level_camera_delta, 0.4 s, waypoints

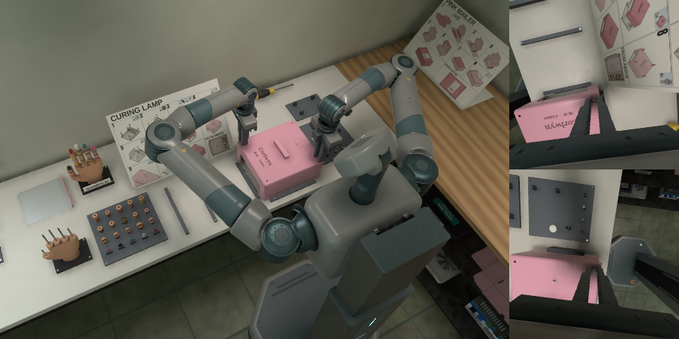R 290 1336 986, 0 100 0, 44 0 -90, 15. L 11 1337 1055, 0 100 0, -41 0 91, 15. Base. Camera 1464, 3 82 57, 100 -4 0

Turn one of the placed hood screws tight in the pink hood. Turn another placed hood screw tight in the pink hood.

R500500500500500500485 L500500500500500500485 B500500500
